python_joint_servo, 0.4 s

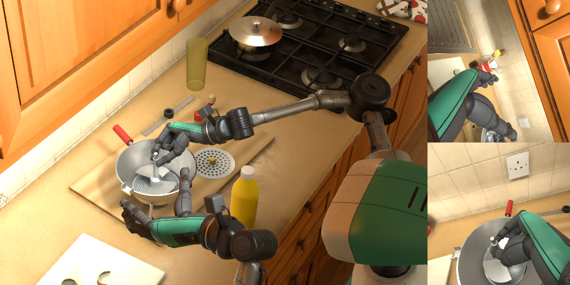R joints -29 110 49 115 -118 45 -62, 623 -250 135, 50 58 -65, 75 -66 -1, 2, tips 15 35 124, 16 57 125, 7 46 63, -10 43 55, -22 41 51. L joints 102 42 -31 117 61 -91 145, 511 105 415, 56 -83 -5, -74 -53 41, 96, tips 15 12 123, 21 -106 124, 4 -106 125, -13 -107 122, -28 -104 102. Torso joints 171. Base. Camera 240 917 1307, 15 -72 -67, -97 -25 5
right.servo_j([-0.503, 1.928, 0.859, 2.005, -2.058, 0.782, -1.087])
right.gripper.move(0.002)
right.move_thumb(0.015, 0.035, 0.124)
right.move_index(0.016, 0.057, 0.125)
right.move_middle(0.007, 0.046, 0.063)
right.move_ring(-0.010, 0.043, 0.055)
right.move_little(-0.022, 0.041, 0.051)
left.servo_j([1.772, 0.733, -0.533, 2.046, 1.060, -1.590, 2.538])
left.gripper.move(0.096)
left.move_thumb(0.015, 0.012, 0.123)
left.move_index(0.021, -0.106, 0.124)
left.move_middle(0.004, -0.106, 0.125)
left.move_ring(-0.013, -0.107, 0.122)
left.move_little(-0.028, -0.104, 0.102)
torso.move(0.171)
base.move(0.000, 0.000, 0.000)

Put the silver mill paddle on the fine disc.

right.servo_j([-0.514, 1.924, 0.850, 2.011, -2.085, 0.772, -1.069])
right.gripper.move(0.000)
right.move_thumb(0.016, 0.048, 0.119)
right.move_index(0.018, 0.045, 0.121)
right.move_middle(0.007, 0.045, 0.063)
right.move_ring(-0.010, 0.044, 0.055)
